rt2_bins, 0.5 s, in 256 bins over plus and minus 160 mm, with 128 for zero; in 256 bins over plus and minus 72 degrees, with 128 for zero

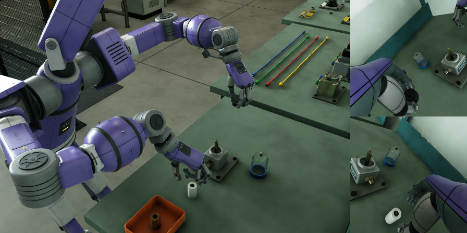R 529 14 83, 0 0 -100, 92 39 0, 46, tips 15 16 124, 24 78 125, 6 77 125, -10 40 66. L 524 355 152, 0 0 -100, -90 44 1, 24, tips 16 -26 125, 24 -65 126, 6 -65 125, -10 -43 55. Base. Camera 865 -574 780, -44 69 -58, 85 53 -3

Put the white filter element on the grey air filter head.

0 129 135 114 128 128 128 133 128 128 128 128 128 128 128 128 128 128 128 128 128 128 128 128 128 128 232 128 128 128 128 128 128 128 128 128 128 128 128 128 128 128
